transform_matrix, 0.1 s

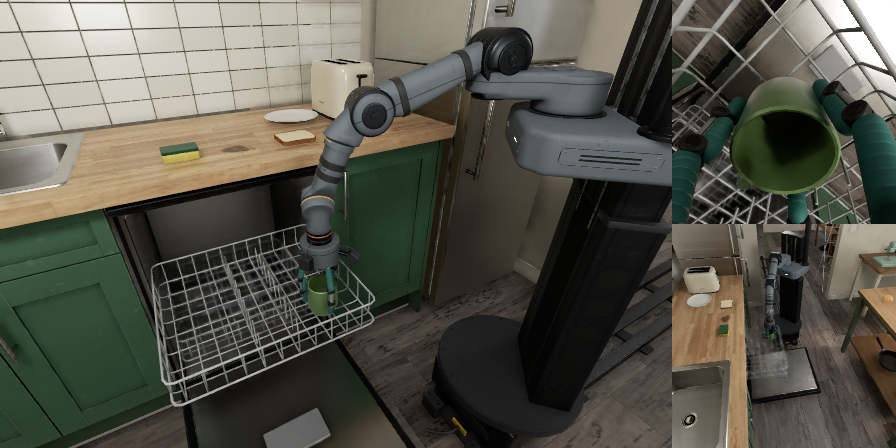R 561 196 566, 0 0 -100, -70 71 0, 80. Base. Camera 303 876 1233, 26 -82 -51, -96 -29 -2
matrix: -0.712 -0.702 -0.004 0.561 -0.702 0.712 -0.004 0.196 0.005 0.000 -1.000 0.566; gripper: 0.080
base: 0.000 0.000 0.000

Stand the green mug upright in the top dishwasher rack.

matrix: -0.713 -0.701 0.002 0.562 -0.701 0.713 -0.002 0.195 0.000 -0.003 -1.000 0.552; gripper: 0.072
